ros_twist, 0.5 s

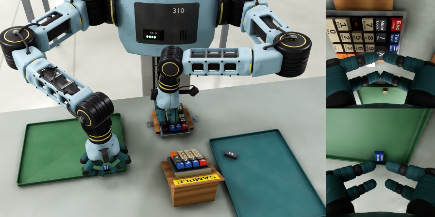R 515 -160 25, 7 3 -100, -33 94 1, 14, tips 19 -15 109, 19 15 109, -19 15 109, -19 -15 109. L 335 -5 42, 2 -8 -100, 98 18 0, 6, tips 19 11 109, 19 -11 110, -19 -8 107, -19 8 107. Base. Camera 1044 -3 781, -72 -1 -70, -1 100 0

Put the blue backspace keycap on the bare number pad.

right_twist: {linear: {x: 0.000, y: 0.003, z: 0.001}, angular: {x: 0.00, y: 0.00, z: 0.00}}
right_gripper: {position: 0.014}
right_thumb: {thumb_x: 0.000, thumb_y: 0.000, thumb_z: 0.000}
right_index: {index_x: 0.000, index_y: 0.000, index_z: 0.000}
right_middle: {middle_x: 0.000, middle_y: 0.000, middle_z: 0.000}
right_ring: {ring_x: 0.000, ring_y: 0.000, ring_z: 0.000}
left_twist: {linear: {x: 0.000, y: 0.003, z: 0.000}, angular: {x: 0.00, y: 0.00, z: 0.00}}
left_gripper: {position: 0.000}
left_thumb: {thumb_x: 0.000, thumb_y: 0.000, thumb_z: 0.000}
left_index: {index_x: 0.000, index_y: 0.000, index_z: 0.000}
left_middle: {middle_x: 0.000, middle_y: 0.000, middle_z: 0.000}
left_ring: {ring_x: 0.000, ring_y: 0.000, ring_z: 0.000}
cmd_vel: {linear: {x: 0.000, y: 0.000}, angular: {z: 0.000}}
